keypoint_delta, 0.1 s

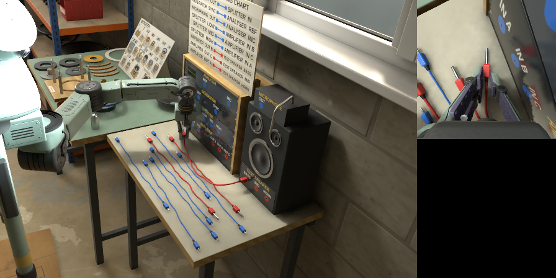R -42 926 1537, -2 97 22, 99 0 11, 14. Base. Camera 954, 4 52 85, 100 -7 0

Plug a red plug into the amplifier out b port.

R499481487517500504490500498 B500500500
